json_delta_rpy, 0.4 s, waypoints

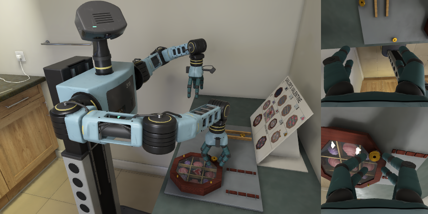R 472 54 63, 2 -8 -100, 97 25 0, 32, tips 18 -24 131, 19 24 131, -19 24 131, -19 -24 131. L 322 360 224, 0 0 -100, 0 -100 0, 106, tips 19 61 131, 19 -61 131, -19 -61 131, -19 61 131. Base. Camera 544 -682 662, -33 83 -44, 94 35 -4

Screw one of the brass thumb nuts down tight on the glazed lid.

{"right": {"position": {"x": 10.5, "y": 6.1, "z": 0.0}, "rotation": {"roll": 0.0, "pitch": 0.1, "yaw": 39.3}, "thumb": {"thumb_x": 0.0, "thumb_y": -0.6, "thumb_z": 0.0}, "index": {"index_x": 0.0, "index_y": 0.8, "index_z": 0.0}, "middle": {"middle_x": 0.0, "middle_y": -0.1, "middle_z": -0.2}, "ring": {"ring_x": 0.0, "ring_y": 0.2, "ring_z": -0.1}}, "left": {"position": {"x": 0.3, "y": 0.7, "z": -0.8}, "rotation": {"roll": 0.1, "pitch": 0.0, "yaw": 0.3}, "thumb": {"thumb_x": 0.1, "thumb_y": -0.1, "thumb_z": 0.0}, "index": {"index_x": 0.0, "index_y": -0.1, "index_z": 0.0}, "middle": {"middle_x": 0.0, "middle_y": -0.2, "middle_z": 0.0}, "ring": {"ring_x": 0.0, "ring_y": -0.4, "ring_z": -0.2}}, "base": {"forward": -0.1, "left": -0.2, "turn_left": 0.0}}
